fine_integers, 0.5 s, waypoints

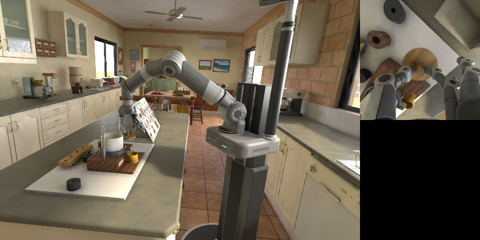R 498 -447 1023, 1 -1 -100, -100 -8 -1, 16, tips 0 -21 175, 30 98 175, 0 18 177, -30 95 175. Base. Camera 793 796 1426, -46 -85 -24, -89 46 5
49807,-44707,102320,-23128,21242,-164,1586,0,-2075,17533,3034,9755,17498,0,1841,17740,-3034,9537,17542,0,0,0

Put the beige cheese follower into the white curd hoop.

45168,-35087,107781,-24112,20132,25,122,0,-692,17002,3034,9425,17677,0,-313,16790,-3034,9503,17545,7,1,3
